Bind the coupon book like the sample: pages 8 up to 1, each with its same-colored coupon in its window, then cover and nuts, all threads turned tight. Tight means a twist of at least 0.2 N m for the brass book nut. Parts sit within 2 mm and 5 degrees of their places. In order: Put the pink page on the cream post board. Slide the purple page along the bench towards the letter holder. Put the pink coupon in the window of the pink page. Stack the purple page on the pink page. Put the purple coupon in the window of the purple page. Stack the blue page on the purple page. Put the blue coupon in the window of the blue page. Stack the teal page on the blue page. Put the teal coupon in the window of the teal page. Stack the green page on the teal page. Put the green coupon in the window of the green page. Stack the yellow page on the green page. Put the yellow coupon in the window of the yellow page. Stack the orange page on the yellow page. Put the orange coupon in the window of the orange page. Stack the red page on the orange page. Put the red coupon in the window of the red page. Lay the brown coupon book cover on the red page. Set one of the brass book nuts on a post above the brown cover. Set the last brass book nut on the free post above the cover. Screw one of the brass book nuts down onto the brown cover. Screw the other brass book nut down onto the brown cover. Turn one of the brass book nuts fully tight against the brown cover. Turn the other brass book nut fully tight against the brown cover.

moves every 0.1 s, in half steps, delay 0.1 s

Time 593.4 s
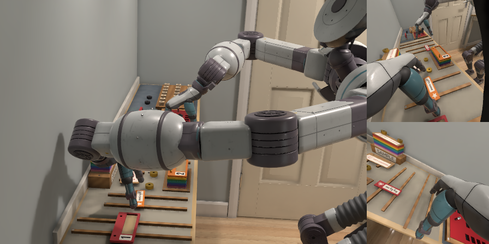C520 R502658651499599486400500505084t521486652i521628653m508555593e579597763 L473663540538593499495501400083t522513652i522374654m509446593e552597487

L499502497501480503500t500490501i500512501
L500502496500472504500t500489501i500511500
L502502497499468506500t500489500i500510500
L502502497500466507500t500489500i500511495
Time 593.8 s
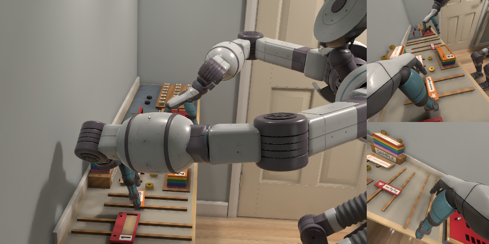C520 R502658651499599486400500505084t521486652i521628653m508555593e579597763 L472664540536593504511500401064t522501653i521389655m509446593e556596482

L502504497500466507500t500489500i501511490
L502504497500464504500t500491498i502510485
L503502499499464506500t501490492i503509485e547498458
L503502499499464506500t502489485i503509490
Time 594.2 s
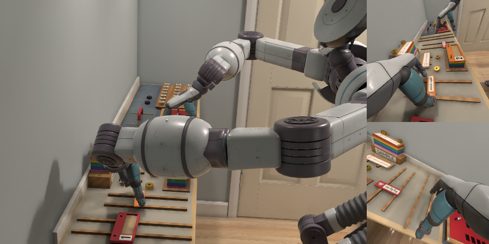C520 R502658651499599486400500505084t521486652i521628653m508555593e579597763 L472664540529595513540500408041t522486651i524406640m509446593e568595470

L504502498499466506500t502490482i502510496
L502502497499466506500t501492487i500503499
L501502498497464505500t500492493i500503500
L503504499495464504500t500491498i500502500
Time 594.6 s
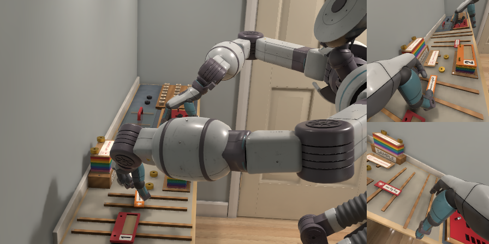C520 R502658651499599486400500505084t521486652i521628653m508555593e579597763 L472665539522596517560501420026t524476634i525413635m509446593e574593465

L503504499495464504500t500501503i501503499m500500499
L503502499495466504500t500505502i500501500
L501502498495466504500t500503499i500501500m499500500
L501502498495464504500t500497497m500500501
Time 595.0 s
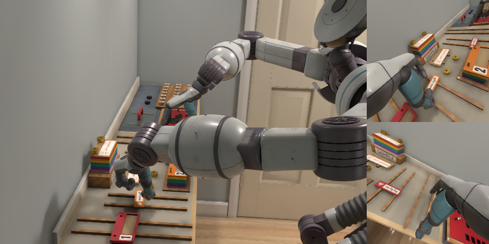C520 R502658651499599486400500505084t521486652i521628653m508555593e579597763 L473665539515597518579500438024t524475636i526415635m509446592e581590461

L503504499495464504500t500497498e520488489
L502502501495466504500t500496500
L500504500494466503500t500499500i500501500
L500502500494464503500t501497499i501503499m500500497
